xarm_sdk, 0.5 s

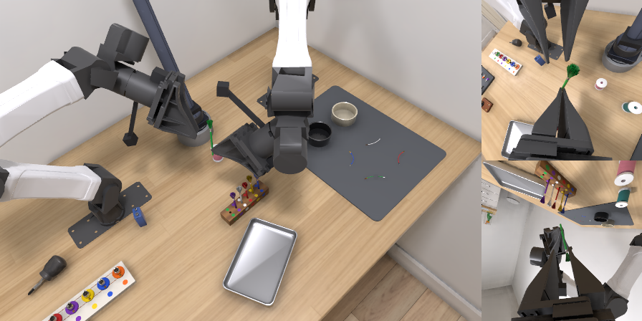R 154 -80 195, 73 53 -44, -68 62 -39, 24. L 197 -56 156, -49 -55 -68, -38 83 -40, 3. Camera 630 -301 761, -49 35 -80, 65 75 -8
right.set_servo_cartesian([153.9, -80.2, 195.0, -137.9, 54.0, -96.2])
right.set_gripper_position(268)
left.set_servo_cartesian([196.9, -56.3, 156.0, -149.5, -37.7, -175.4])
left.set_gripper_position(28)

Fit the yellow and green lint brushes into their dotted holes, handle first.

right.set_servo_cartesian([154.8, -79.2, 193.9, -137.9, 54.0, -96.2])
left.set_servo_cartesian([192.5, -54.6, 156.9, -150.7, -40.2, -173.4])
left.set_gripper_position(0)
